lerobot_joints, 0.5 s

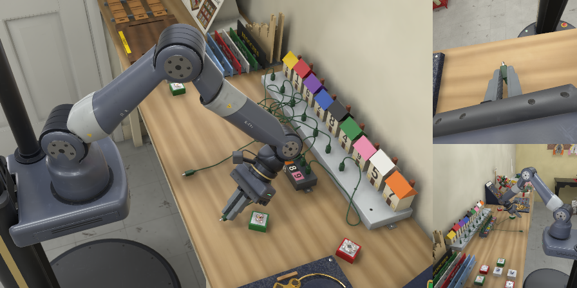R joints 22 55 76 -24 88 -24, 390 -229 896, -68 -17 -72, -21 98 -3, 11. Torso joints 511. Base. Camera 117 -913 1848, 24 68 -70, 94 -33 0
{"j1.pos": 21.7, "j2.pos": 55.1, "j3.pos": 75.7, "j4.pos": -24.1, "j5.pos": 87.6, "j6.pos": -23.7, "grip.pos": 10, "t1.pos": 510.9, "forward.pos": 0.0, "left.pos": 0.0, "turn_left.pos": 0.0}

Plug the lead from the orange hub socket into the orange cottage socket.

{"j1.pos": 19.5, "j2.pos": 44.8, "j3.pos": 71.9, "j4.pos": -19.9, "j5.pos": 83.9, "j6.pos": -16.7, "grip.pos": 0, "t1.pos": 511.0, "forward.pos": 0.0, "left.pos": 0.2, "turn_left.pos": 0.0}
